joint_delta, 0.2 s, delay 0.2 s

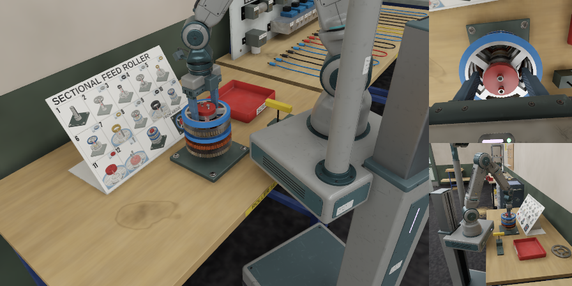R joints -37 15 14 130 -6 36 36, 296 279 168, 0 -1 -100, 33 -94 0, 74. Torso joints 564. Base. Camera -475 663 682, 71 -37 -59, -51 -86 -7

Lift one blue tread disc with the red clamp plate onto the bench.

R500501499501499498499460 B500500500
